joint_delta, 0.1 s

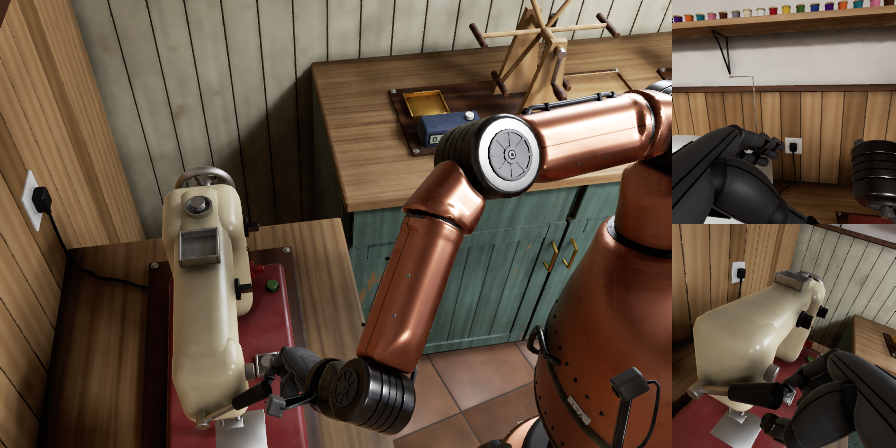R joints -13 80 25 63 82 -83 -7, 644 1 203, 54 1 -84, 0 -100 -1, 8, tips 11 26 103, 13 56 105, 5 38 55, -8 35 49. L joints 5 10 -18 145 -38 -49 52, 467 213 387, 53 -61 -59, -84 -49 -25, 81, tips 13 10 103, 18 -89 104, 3 -89 105, -11 -90 102. Torso joints 373. Camera 628 430 979, -11 -68 -73, -99 16 0

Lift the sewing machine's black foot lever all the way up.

R507452505603503487552512t502493502i500508500m500499506r500499505 L500499500501501500499500
